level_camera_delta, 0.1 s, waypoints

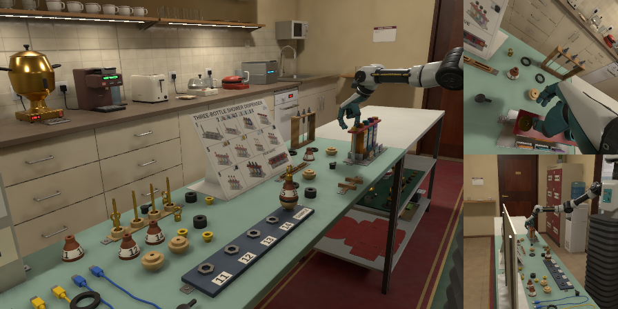R 474 313 1370, 9 99 -11, -61 14 78, 32, tips 15 26 123, 24 73 125, 7 73 125, -10 41 66, -21 39 60. Base. Camera 459, -1 29 96, 100 3 0

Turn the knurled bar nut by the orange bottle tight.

R497500473504500503506t499493501i500500500m500500500l499500500 B500500500
